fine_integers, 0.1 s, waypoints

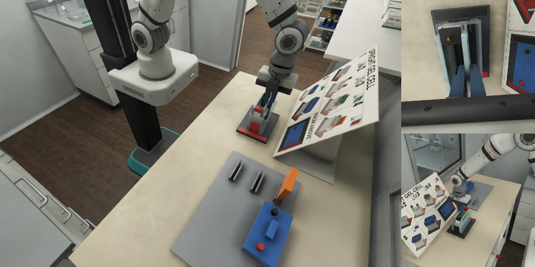R 563 -8 118, 0 -1 -100, 100 -1 0, 6. Base. Camera 619 -564 550, -33 56 -76, 86 51 0
56305,-790,11787,22303,22064,-120,600,0,0,0

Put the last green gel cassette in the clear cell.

56305,-790,10987,22381,21966,-99,0,-34,0,-1
